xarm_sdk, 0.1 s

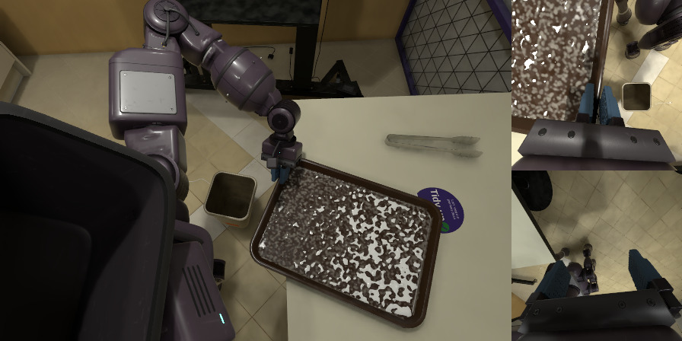R 626 -372 976, 0 0 -100, 0 -100 0, 94. L 481 359 782, -7 -52 -85, -90 40 -17, 13. Camera 467 -10 1537, -6 46 -89, 100 1 -7
right.set_servo_cartesian([626.4, -371.9, 975.7, 180.0, -0.1, 0.0])
right.set_gripper_position(850)
left.set_servo_cartesian([480.7, 358.8, 782.1, -168.4, -29.9, -119.8])
left.set_gripper_position(119)

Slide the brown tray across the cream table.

right.set_servo_cartesian([626.4, -371.7, 975.8, 179.9, -0.1, 0.0])
left.set_servo_cartesian([474.2, 390.1, 781.1, -169.1, -29.6, -123.0])
left.set_gripper_position(4)
